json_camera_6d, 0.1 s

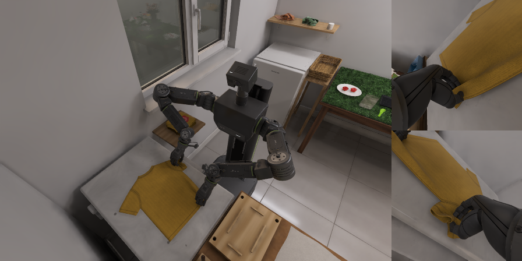R -101 198 1173, 3 69 72, -68 54 -49, 15, tips 14 32 100, 18 57 104, 3 62 104, -10 63 102, -24 64 92. L 32 359 1014, 3 69 72, 69 -54 49, 15, tips 14 -32 101, 18 -58 104, 4 -62 104, -10 -63 102, -24 -65 92. Base. Camera 1843, -3 -69 -72
{"right": {"position": [-0.101, 0.198, 1.173], "rotation": [0.731, 0.480, -0.486, -0.682, 0.540, -0.493], "gripper": 0.015, "thumb": [0.014, 0.032, 0.100], "index": [0.018, 0.057, 0.104], "middle": [0.003, 0.062, 0.104], "ring": [-0.010, 0.063, 0.102], "little": [-0.024, 0.064, 0.092]}, "left": {"position": [0.032, 0.359, 1.014], "rotation": [-0.727, -0.481, 0.490, 0.686, -0.539, 0.490], "gripper": 0.015, "thumb": [0.014, -0.032, 0.101], "index": [0.018, -0.058, 0.104], "middle": [0.004, -0.062, 0.104], "ring": [-0.010, -0.063, 0.102], "little": [-0.024, -0.065, 0.092]}, "base": [0.000, 0.000, 0.000]}

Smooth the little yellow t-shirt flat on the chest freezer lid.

{"right": {"position": [-0.103, 0.200, 1.172], "rotation": [0.730, 0.480, -0.486, -0.683, 0.540, -0.492], "gripper": 0.000, "thumb": [0.015, 0.042, 0.097], "index": [0.018, 0.047, 0.102], "middle": [0.003, 0.054, 0.103], "ring": [-0.010, 0.056, 0.102], "little": [-0.024, 0.057, 0.092]}, "left": {"position": [0.031, 0.361, 1.013], "rotation": [-0.728, -0.480, 0.490, 0.685, -0.540, 0.488], "gripper": 0.000, "thumb": [0.015, -0.043, 0.097], "index": [0.018, -0.048, 0.102], "middle": [0.004, -0.054, 0.103], "ring": [-0.010, -0.056, 0.102], "little": [-0.024, -0.058, 0.092]}, "base": [0.000, 0.000, 0.000]}
